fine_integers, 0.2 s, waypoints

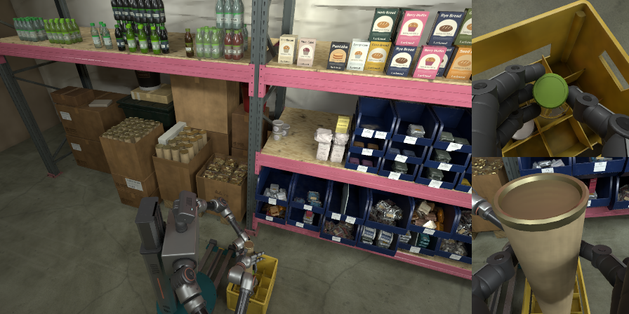R 437 -62 808, 41 85 -33, 90 -44 0, 51, tips 0 -38 145, 23 89 140, 0 31 146, -23 84 143. L 491 96 342, 38 -58 -72, -83 -55 0, 26, tips 0 22 145, 23 -14 146, 0 -21 146, -23 -16 145. Base. Camera 276 -1058 2171, 7 83 -55, 100 -9 0
43738,-6184,80771,-18272,-11449,-12963,5082,0,-3756,14462,2303,8863,14031,0,3097,14622,-2303,8352,14338,49061,9633,34159,23143,-12376,9335,2568,0,2231,14475,2303,-1425,14631,0,-2107,14641,-2303,-1596,14498,0,0,0

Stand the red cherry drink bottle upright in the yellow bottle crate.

43639,-6291,80818,-18269,-11451,-12967,3696,0,-2541,14274,2303,8964,13926,0,1315,14136,-2303,8845,13976,49042,9700,34354,23129,-12377,9455,1132,0,913,13976,2303,-935,14491,0,-921,14187,-2303,-1186,14381,14,-16,-2
